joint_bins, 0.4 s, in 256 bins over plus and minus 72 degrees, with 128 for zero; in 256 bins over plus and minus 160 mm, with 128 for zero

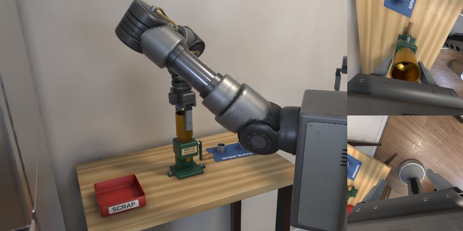R joints 152 -10 -132 93 -28 58 -157, 456 29 1113, 0 0 -100, 0 -100 0, 110. L joints 14 132 -20 124 -64 32 75, 278 556 1029, 0 0 -100, -69 -72 0, 67. Torso joints 646. Camera -648 154 1436, 85 40 -35, 41 -91 -6

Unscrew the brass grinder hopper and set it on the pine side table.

128 128 128 128 128 128 128 255 127 131 125 129 133 128 38 155 128
